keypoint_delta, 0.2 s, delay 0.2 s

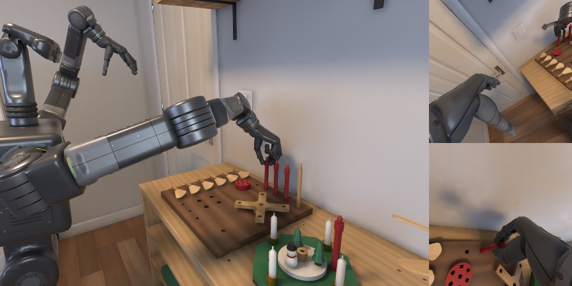R 169 305 826, 0 100 0, 100 0 3, 9, tips 15 33 124, 24 55 125, 6 59 125, -10 41 58, -21 40 53. L -377 -15 1045, 0 100 0, -86 0 -52, 96, tips 15 12 123, 21 -106 124, 4 -106 125, -13 -107 122, -28 -104 102. Base. Camera 437, -1 27 96, 100 4 0

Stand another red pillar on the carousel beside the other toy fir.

R499479500510499499492499499t501511497i499496499m500493497r500501498l500501499 L500500500 B500500500
